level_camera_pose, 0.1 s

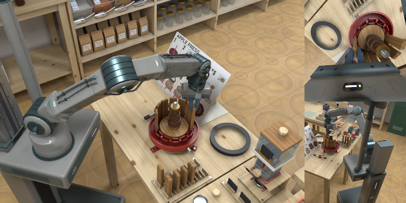R 170 941 932, 0 100 0, -100 0 -4, 11. Base. Camera 1936, 0 70 72, 100 0 0
R543735483500600500400500496011 B500500500

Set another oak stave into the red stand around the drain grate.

R543739483500600500400500496000
